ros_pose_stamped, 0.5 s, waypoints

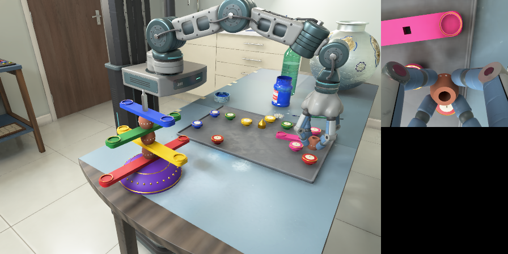R 714 26 60, 0 0 -100, 80 -60 0, 34, tips 0 -26 157, 26 0 157, 0 27 157, -27 0 157. Base. Camera 913 -748 458, -61 66 -45, 73 68 -1
pose: {position: {x: 0.7145, y: 0.0260, z: 0.0602}, orientation: {x: -0.896, y: -0.445, z: -0.002, w: 0.000}}
gripper: {position: 0.0335}
thumb: {thumb_x: 0.0000, thumb_y: -0.0259, thumb_z: 0.1567}
index: {index_x: 0.0258, index_y: 0.0000, index_z: 0.1573}
middle: {middle_x: 0.0000, middle_y: 0.0266, middle_z: 0.1572}
ring: {ring_x: -0.0267, ring_y: 0.0000, ring_z: 0.1570}
base: {forward: 0.0000, left: 0.0000, turn_left: 0.000}

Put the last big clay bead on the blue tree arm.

pose: {position: {x: 0.6210, y: -0.0979, z: 0.1678}, orientation: {x: -0.888, y: -0.460, z: 0.001, w: -0.001}}
gripper: {position: 0.0185}
thumb: {thumb_x: 0.0000, thumb_y: -0.0187, thumb_z: 0.1537}
index: {index_x: 0.0136, index_y: 0.0000, index_z: 0.1520}
middle: {middle_x: 0.0000, middle_y: 0.0144, middle_z: 0.1519}
ring: {ring_x: -0.0148, ring_y: 0.0000, ring_z: 0.1520}
base: {forward: -0.0001, left: 0.0000, turn_left: 0.000}
